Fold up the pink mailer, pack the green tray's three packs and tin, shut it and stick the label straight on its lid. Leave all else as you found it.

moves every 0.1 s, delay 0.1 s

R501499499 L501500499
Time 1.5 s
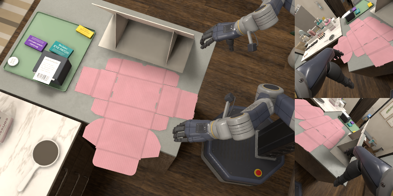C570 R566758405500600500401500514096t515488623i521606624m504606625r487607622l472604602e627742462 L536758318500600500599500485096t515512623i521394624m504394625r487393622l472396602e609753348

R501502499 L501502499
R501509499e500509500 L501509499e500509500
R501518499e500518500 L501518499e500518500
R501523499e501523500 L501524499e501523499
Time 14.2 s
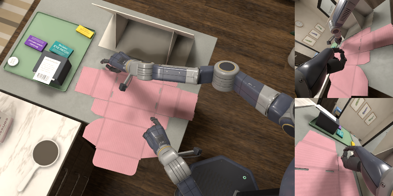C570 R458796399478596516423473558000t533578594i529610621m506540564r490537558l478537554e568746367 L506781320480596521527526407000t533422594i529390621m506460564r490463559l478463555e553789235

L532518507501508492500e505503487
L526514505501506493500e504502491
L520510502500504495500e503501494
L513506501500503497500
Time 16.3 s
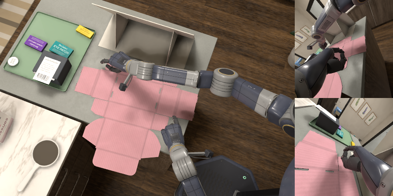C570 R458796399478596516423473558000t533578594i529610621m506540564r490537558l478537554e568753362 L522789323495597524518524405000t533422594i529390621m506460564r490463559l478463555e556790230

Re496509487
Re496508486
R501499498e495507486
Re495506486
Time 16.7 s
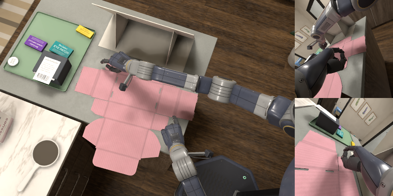C570 R458796399478596516423473558000t533578594i529610621m506540564r490537558l478537554e566757356 L522789323495597524518524405000t533422594i529390621m506460564r490463559l478463555e556790230

hold
R501500499
hold
hold
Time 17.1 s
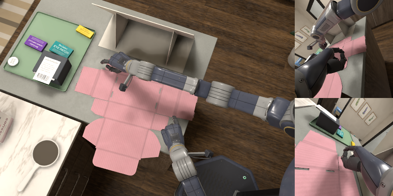C570 R458796399478596516423473558000t533578594i529610621m506540564r490537558l478537554e566758354 L522789323495597524518524405000t533422594i529390621m506460564r490463559l478463555e556790230

R501506500 L501510499
R500513500501500501500 L501520499
R500515500 L501524498
R501512500 L501523498
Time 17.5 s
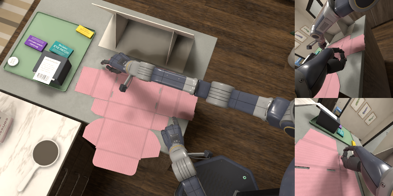C570 R458800399478596517423472558000t533578594i529610621m506540564r490537558l478537554e566759353 L522795323495597524518524405000t533422594i529390621m506460564r490463559l478463555e559791227

R501509500 L501519499
R501507499 L501515500
R501505499 L501512499
R501505499 L501510499500499499500
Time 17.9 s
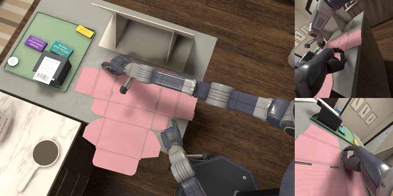C570 R458804399478596517423472558000t533578594i529610621m506540564r490537558l478537554e565759353 L522803323495597523518524405000t533422594i529390621m506460564r490463559l478463555e563791225

R501504499
L501503499500500500500
Ri500498501 L500503500i500502501
hold
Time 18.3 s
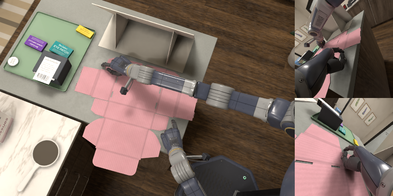C570 R458805399477596518424471558000t533578594i529612621m506540564r490537558l478537554e565759352 L522804323495597525519525405000t533422594i529388620m506460564r490463559l478463555e563791224

Ri500497501 Li500503501
R501500497 L499500502i500503501
R501498495 L497499505
R500498492i501497502 L498499506i499503501
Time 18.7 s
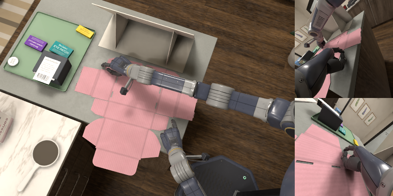C570 R458804399477596517424471558000t533578594i528611621m506540564r490537558l478537554e565759352 L521804324496597525519525405000t533422594i529390621m506460564r490463559l478463555e562791225

R500499490 L501500506
R499499490 L503500506i499502501
R500499491 L502500506
R503500493i500497501 L499501505i500501501
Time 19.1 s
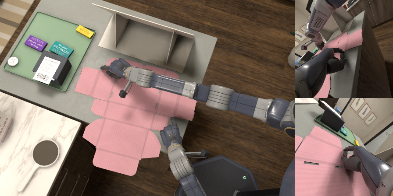C570 R457804395477596517424471558000t533578594i529610622m506540564r490537558l478537554e566761351 L522804327496597525519525405000t533422594i528392622m506460564r490463559l478463555e560791227

R506500496i500497501 L496501502i500500501
L496501500
Ri500497500
Ri500497500 Li499501500
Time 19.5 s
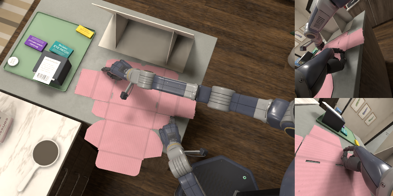C570 R459804394477596517424472558000t533578594i530610622m506540564r490537558l478537554e567762351 L521804328496597525518525405000t533422594i530391622m506460564r490463559l478463555e559791227

Li498502500
R503499500 L500501497i498501500
R514499500500499500500i499497501 L502501485i498500500
R525499501499498500500 L504500472i498500500
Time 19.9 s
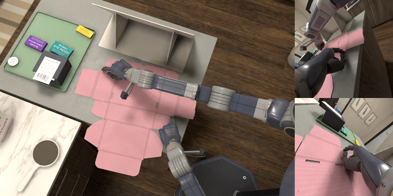C570 R461804394477596517423472557000t533578594i530610621m506540564r490537558l478537554e569764351 L521804325496597525518525405000t533422594i529390621m506460564r490463559l478463555e561791226

R530499500499498499500 L505500467499499500500
R530499498500498499500i499496502 L503500467
R530500497500497499500 L501500469
R530500497 L499500469
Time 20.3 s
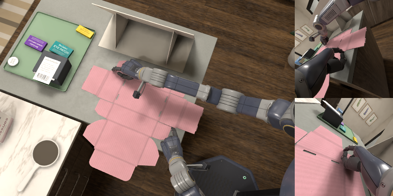C570 R474804394477596516421472555000t533578594i529610621m506540564r490537558l478537554e581773351 L522804312495597524519525405000t533422594i528390621m506460564r490463559l478463555e571790219

R530500496499498499500 L499500470
R530500495499497499500 L498500471499499500500
R531500494500497499500 L498500472
R531500494500498499500 L497500473i500501500
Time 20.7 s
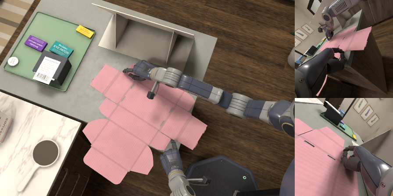C570 R487804392477596515419473552000t533578594i528610621m506540564r490537558l478537554e592780348 L521804299495597524520524405000t533422594i528390621m506460564r490463559l478463555e580789215

R531500493499498499500 L497501474
R531500493499497499500i500498501 L496501475
R530500492 L496501476
R529500491500498499500 L496502477500499500500i500501501
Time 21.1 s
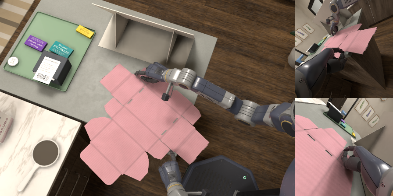C570 R500804389477596513417474549000t533578594i528610622m506540564r490537558l478537554e602786341 L519804288495597524520524405000t533422594i529390621m506460564r490463559l478463555e586787214

R529500491500497499500 L496504478
R530500491499497499500 L496504479
R530500490499498499500 L495502480i500499500
R529500490500498499500 L494500481
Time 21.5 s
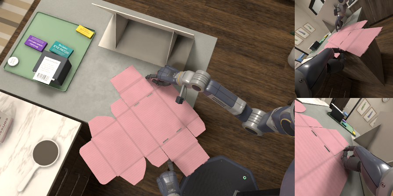C570 R513804385477597512415474547000t533578594i528610622m506540564r490537558l478537554e610789332 L517805279495597524520525405000t533422594i529391622m506460564r490463559l478463555e589786215

R529500490500497499500i501498500 L493500482499499500500
R527500490499497498500 L493500485
R517500494i501497500 L496500491
R506500498 Li500499499
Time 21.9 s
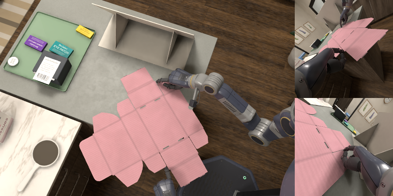C570 R523804381478597511413476544000t533578594i529610621m506540564r490537558l478537554e615791324 L514805273495597524521524405000t533422594i529390622m506460564r490463559l478463555e588786217

R501500499500500500500i500497501 Li500500499
Li500499499
Ri499498501 L501499499i500499500
R502499499i499496502 L500499498i500499500
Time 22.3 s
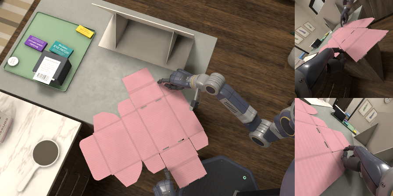C570 R523804381478597511414476544000t533578594i529610621m506540564r490537558l478537554e615791323 L514805273495597523521524405000t533422594i529390621m506460564r490463559l478463555e588786217

R512499495500499499500 L498499493
R523499490500498499500i499497501 L495499488
R529499487499497499500i500498501 L493499487
R530499487499497499500 L491500487500499500500
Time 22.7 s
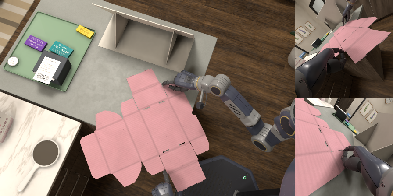C570 R532803377479597510412476542000t533578594i528608622m506540564r490537558l478537554e618791316 L512805269495597523521524405000t533422594i529390621m506460564r490463559l478463555e587787218

R528500487500497499500i500499501 L490500489500498500500
R527500488500496499500i500499500 L490500491500498500500
R527500488500495500500i500499500 L490499492500497500500
R526500488500495500500 L490499493500496500500
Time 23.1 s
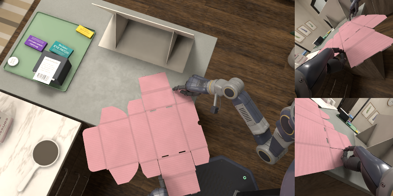C570 R543803372478597509410476536000t533578594i528609622m506540564r490537558l478537554e621790304 L507805265494597523524524406000t533422594i529390621m506460564r490463559l478463555e584788220

R526500488499495499500 L490500495500496500500
R525500488499494499500 L490500497500496500500
R523500489500494499500i501500500e497495482 L489499499500496500500
R522500489500495500500 L489499501500496500500
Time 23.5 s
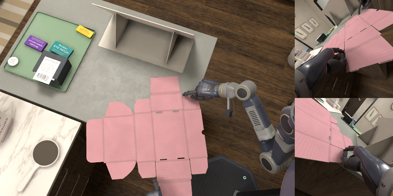C570 R554803367478597507407477529000t533578594i529609622m506540564r490537558l478537554e621787295 L502805263493597523530524408000t533422594i529390621m506460564r490463559l478463555e581789222

R520500489499495500500 L488499503499496500500
R519500489499494499500 L488500505499496500500
R518500490500494499500 L487499507500496500500
R517500491500495499500 L487499508500496500500
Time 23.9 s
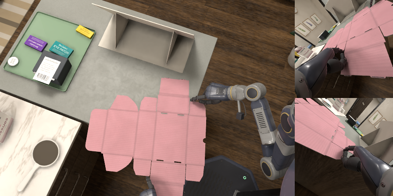C570 R562803362478597505405477521000t533578594i529610621m506540564r490537558l478537554e620785289 L496805265492597522536523410000t533422594i528390621m506460564r490463559l478463555e577790223

R515500491500495499500 L486499510500496501500
R513501491499495500500 L485499512500496501500
R512502492499495500500 L485499515500496500500
R510502493500494500500i499500500 L484499517500496500500
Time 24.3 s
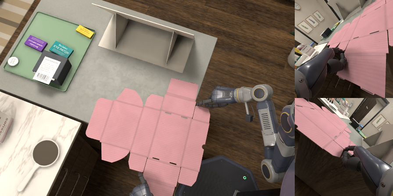C570 R568803358478597503404478514000t533578594i529609621m506540564r490537558l478537554e620784286 L489805271491597521541523412000t533422594i528390621m506460564r490463559l478463555e571791224

R508501494500494500500 L483499519500496500500
R507500495500495499500 L484499521500496500500
R505500496500495499500i501501500 L484499522500496501500i501500500
R504500496500495500500 L484499523500496501500
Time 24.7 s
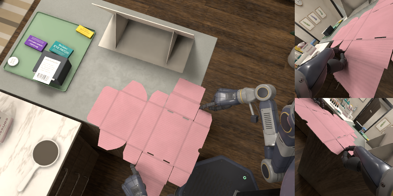C570 R570804356478598502403478506000t533578594i528609621m506540564r490537558l478537554e620784287 L482805280490597520547523414000t533422594i528390621m506460564r490463559l478463555e564791226

R503500496499495500500 L484499525500496500500
R502499497500494500500 L484499528500496500500
R500499498500494500500 L484499530500496501500
R499500499500495500500 L486499529500497501500
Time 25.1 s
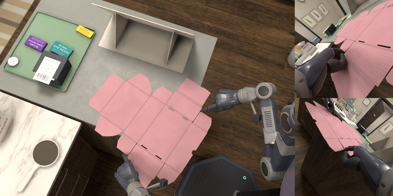C570 R571804355478598500402478498000t533578594i529609622m506540564r490537558l478537554e620785289 L474805292489598519552522417000t533422594i529390622m506460564r490463559l478463555e556790231

Ri500501499 L492499518
L498499506
hold
hold
